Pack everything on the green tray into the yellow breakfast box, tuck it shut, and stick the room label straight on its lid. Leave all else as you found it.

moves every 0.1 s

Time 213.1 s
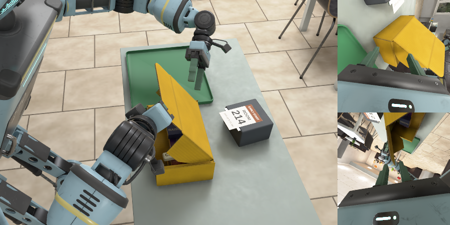C546 R494655400519548585421559484029e434659303 L522700470482548414469414459078e461663545

R502497511504501503500 L508504494471504493500e501538477
R502498510504502503500 L508504495473504494500e501540469
R502498506 L504503497482502497500e502527477
Le500510491
hold
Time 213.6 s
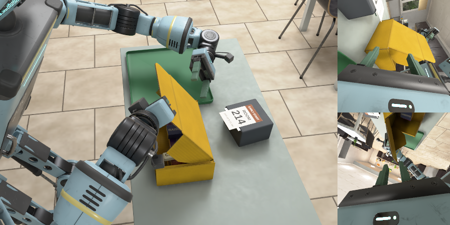C546 R495654404519545587419557489029e436660304 L525702468480514403461408495078e462678534

hold
hold
hold
R501506511 L502501481e503507490
R503512523 L503502463e506510480
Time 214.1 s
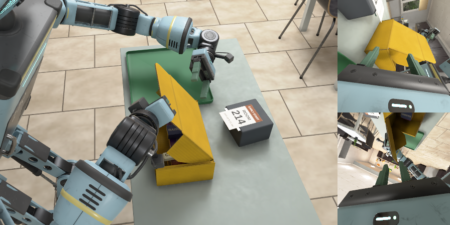C546 R495655406519545587419557489029e437660305 L525702465480515403460408494078e462679533

R504515528 L504502455e508508476
R505514528 L505501456e509504476
R505515530 L504502455e511502475
R506514529 L505500459e511501474
R504509518 L504499475
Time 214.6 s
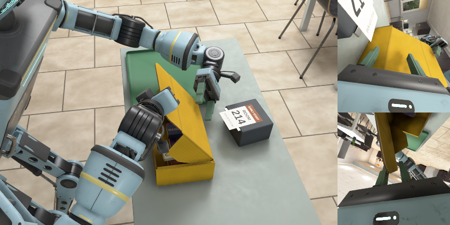C546 R497662420519545587419557489029e445664314 L527703443479515403461408494078e467682519

L501500491
L500500500
R500500500500500500471
hold
hold
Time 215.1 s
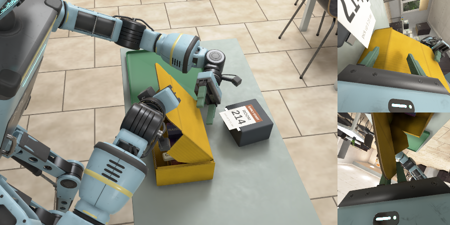C546 R498664423519545587419557489008e446664315 L528703439480515403460408494078e468682518

hold
hold
hold
R498502499502500492500 L500500499
R496504499503500485500 L499501497
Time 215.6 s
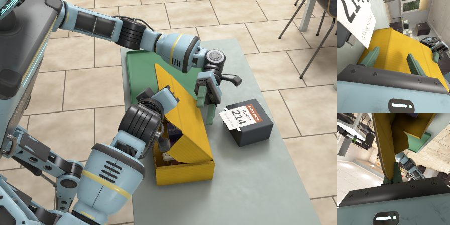C546 R497664423522542588423563489002e445665315 L528703439480515403460408494078e468682518

R495505498503500482500 L499501496500500501500
R495505499503500482500 L499501496
R496506499503500481500e486510492 L499500497
R496506500503500481500 L499501497
R496506500503500481500 L499501497500500501500
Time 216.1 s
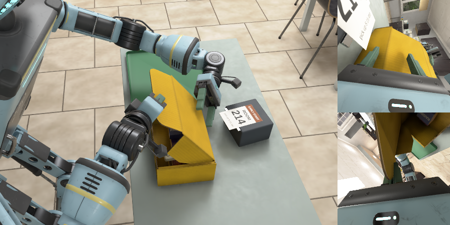C546 R495668423535529589448585492002e438671310 L527703437480515403461408494078e467682517

R497505500503500481500 L499501496
R498506499504500480500 L499501496
R498506500504500480500 L498501496
R498507500503500481500 L498500496500501501500
R499507501503500481500 L498500496
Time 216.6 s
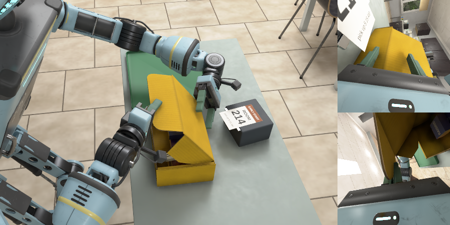C546 R494672422542511590480598497002e431678308 L527703435479515403462407494078e468683516

R500507502503499481500 L498500496499500501500
R500508502503499482500e504484494 L498501497
R500507503503499483500e514467493
R501507502502500485500e516469496 L499500498
R501506501502499486500e512484501 L499500498
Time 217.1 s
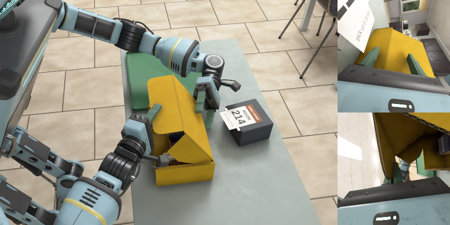C546 R494675422543493590512599502002e433670306 L527704434480514403463407494078e467683516

R501507501502499484500e509495504 L499500498
R501508502503500482500e507503507
R502508502503500482500e507506509
R503508502503499482500
R503508502503499482500
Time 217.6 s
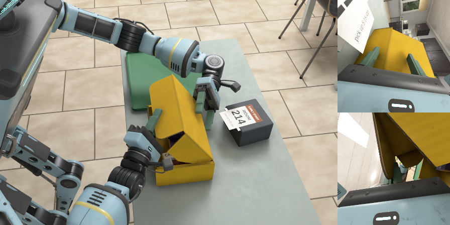C546 R495680423537476590544590506002e437670309 L526704434479514403463407494078e467683516

R503507501502500486510
R503507501501500495508 L499500499
R504508501500500503511
R504508501499500509500
R504508501498500513506
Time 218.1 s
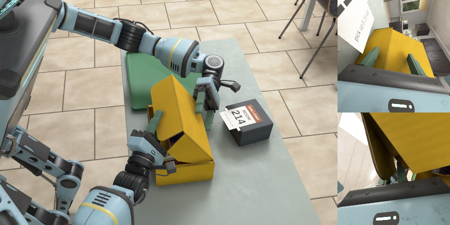C546 R497683423536475590545589507024e439672312 L526704434480514403463407494078e467683516

R503509501498500517500 L499500499500501499500
R501510500497500519505 L498500499501501498500
R499511500497500519500 L498500499501501496500
R497511500497500520506 L498501499501501495500
R496511500497500520500 L498501499501501495500
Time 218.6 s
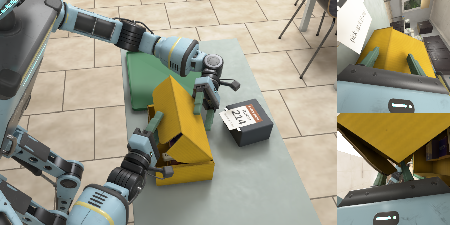C546 R496688423542492591513599503037e437670309 L526704433479517404457410493078e467683516

R495511500496500519504 L497501499501501494500
R495511499496500519500 L497501499502502493500
R494511499497500520503 L497503500502503493497
R493511499497500520500 L496503500503503492500
R492512499497500519500 L496504499503502492500
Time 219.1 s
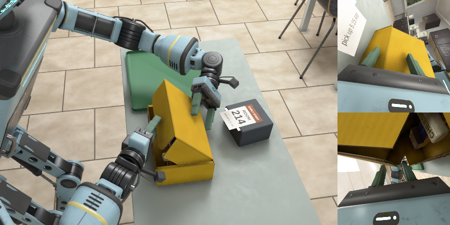C546 R492693422541512591478598497044e434670307 L525704433479523405445417492075e467683518

R492512499497501519500e485523500 L496504499503502492500
R493513498497501519500e486523501 L496504499503502492500
R493513497497500519500e492511500 L497504499503502493500e501496505
R493511498498500516500e497502500 L497504499503502493497
R494511499498500514500 L497504500502502492500
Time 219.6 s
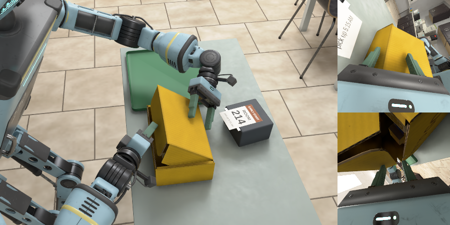C546 R487699422535526590451587493044e429677307 L524705433480529406436424490072e467681520

R496509499498500511500 L497503500502501493500
hold
hold
hold
R500506499500501501500 L498504499501501497500
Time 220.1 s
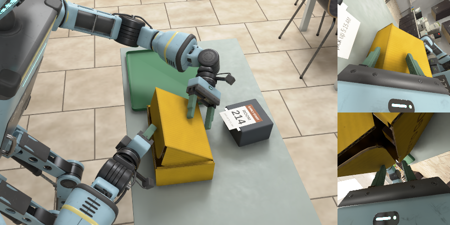C546 R486701422532531590444582492044e429676307 L523705433481531407431428490072e467681521

R499512499 L497504499502501493500
R499514499 L497505500502501492500
R499514499 L497505500502501492497
R498513499499501500500 L497505500502500491500
R496511498498501500500 L497505499502500491500
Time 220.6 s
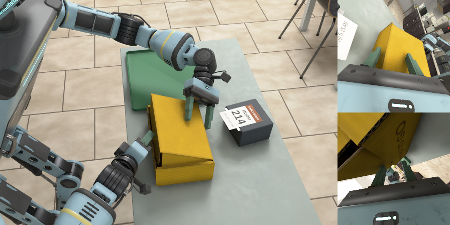C546 R484708421533531589444582492044e428679307 L522706433486536408421440488069e465682524

R494505498497501500500 L497505499502501492500
R494500496496501500500 L497505499502501493500
R494496493496501500500 L498505500502500493500
R496493489495501500500 L498504500501500494497
R497491487494501500500 L498504500501501494500
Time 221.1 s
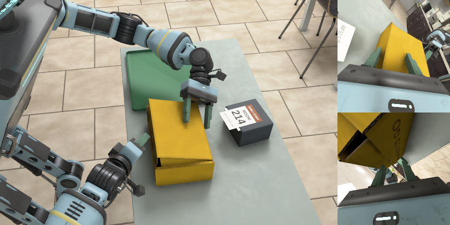C546 R481707418535538586444581486044e424680305 L522706433490538408414450488066e464683526

R499490485494501499500 L499505500502500494500
R499491484494501499500 L499505500502500495500
R500491484494501499500e496484490 L499504500502500495500
R501493483494501500500e496483490 L499504500502500495500
R501494481494501500500e494484490 L499504500501500495500
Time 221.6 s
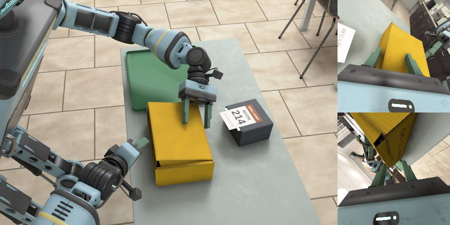C546 R481702409537547580444580478044e421672300 L522707433494541409410458487066e463683528

R503495479495501499500e492485490 L499505500501501495500
R504495478495501499500 L499504499502501496497
R503496478494501500500 L499504500502500496497
R503496478494501500500 L499504500501500495500
R504497477494501500500 L499505500501500495500
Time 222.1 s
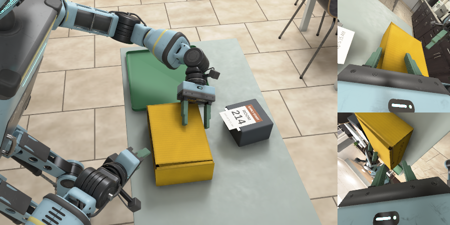C546 R482700398539554575445578472044e416664295 L521707432497542409407464487063e462683529

R505498477494502500500 L499505500502500495500
R505499477494502499500 L499505500502500495500
R505500477494501499500 L499504500502500495500
R506500476494501500500 L499505500502500494500
R505500477495501500500 L499505500501500494500
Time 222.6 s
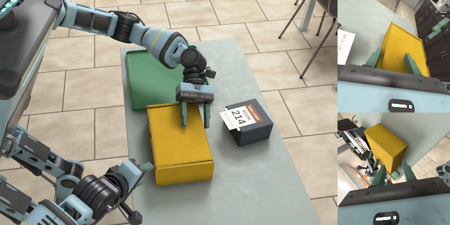C546 R485699385541562567444575465044e411659291 L521708432501543410405473486063e461683530

R503500486497501500500
L499505500
R501500500
hold
hold
R506493501496495495500 L503495500502501501500e506492500
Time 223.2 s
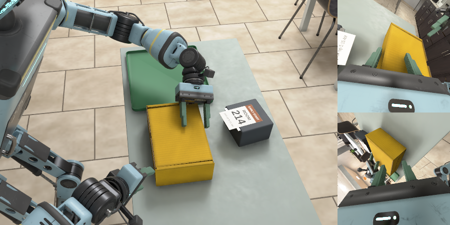C546 R486699382542563565444574463044e410658291 L521708432502543410404476486063e460684531

R512487505491489489500 L505485501502500503486e509486501
R517486514487482482500 L505480505504494507500
R520488523483477477500e532502513 L499485508507488512475
R522490527481475475500e537502517 L496487510508485514500
R523490527481475475500e537501519 L495488511508484514487
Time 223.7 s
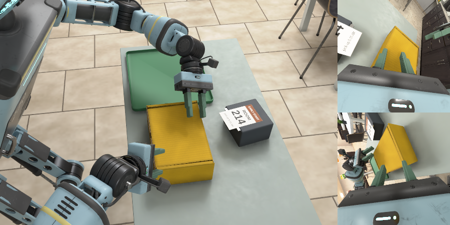C546 R496692392541566563495571429044e423659296 L521699436508553416414461467029e463674536

R522491526481474476500e535500520 L495489511508484514500
R523490527481474475500e534497521 L495488510508484515487
R523491527481474474500 L495488510509484515500
R523492527481474474500 L494489511509483515491
R523494527481474475500 L494490510508484515500
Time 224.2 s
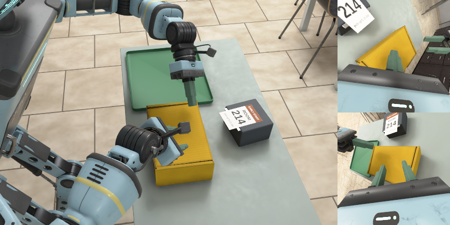C546 R509688406543567560559530425044e441657308 L519693441517568429441449437000e464662542

R523499528481474476500 L494492508508484515500
R525506529481474476500 L494496505508485515500
R527512530481473476500 L494500502507485514500
R528517531480473476500e526495534 L494503501507485514500
R528517531480473476500 L494502501507486514500
